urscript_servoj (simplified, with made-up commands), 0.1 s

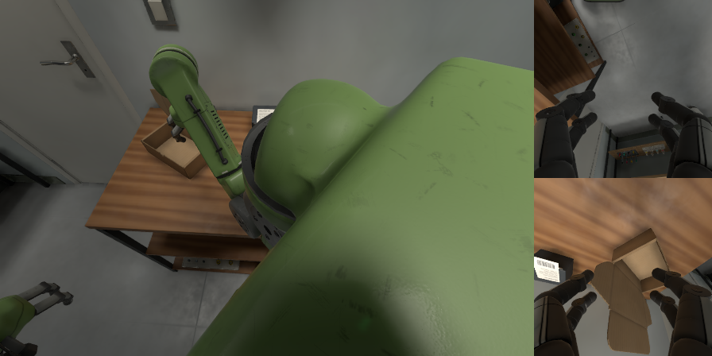R joints 23 -24 94 69 56 -153 -15, 463 -400 1024, 31 -28 -91, 64 77 -2, 81, tips 18 -48 146, 18 49 146, -18 48 146, -18 -49 147. L joints -8 -29 91 62 51 -139 -31, 501 149 924, 26 0 -97, 2 100 0, 78, tips 18 47 146, 18 -47 146, -18 -47 146, -18 47 146. Torso joints 641. Base. Head -63 56. Camera 64 -64 1475, 25 -50 -83, -89 -45 0
right: servoj([0.4094, -0.4211, 1.6350, 1.2024, 0.9705, -2.6619, -0.2651])
right: rq_move(91)
right: set_thumb([0.018, -0.048, 0.146])
right: set_index([0.018, 0.049, 0.146])
right: set_middle([-0.018, 0.048, 0.146])
right: set_ring([-0.018, -0.049, 0.147])
left: servoj([-0.1342, -0.5062, 1.5797, 1.0762, 0.8946, -2.4254, -0.5459])
left: rq_move(97)
left: set_thumb([0.018, 0.047, 0.146])
left: set_index([0.018, -0.047, 0.146])
left: set_middle([-0.018, -0.047, 0.146])
left: set_ring([-0.018, 0.047, 0.146])
set_torso([0.641])
set_base([0.000, 0.000, 0.0000])
set_head([-1.1062, 0.9797])

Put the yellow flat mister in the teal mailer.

right: servoj([0.6209, -0.3676, 1.5874, 1.2724, 1.1120, -2.6305, -0.5677])
right: rq_move(89)
right: set_ring([-0.018, -0.048, 0.146])
left: servoj([-0.1352, -0.5044, 1.5785, 1.0751, 0.8927, -2.4250, -0.5456])
left: rq_move(96)
left: set_thumb([0.018, 0.048, 0.146])
left: set_index([0.018, -0.047, 0.147])
left: set_ring([-0.018, 0.048, 0.146])
set_base([0.000, 0.000, -0.0002])
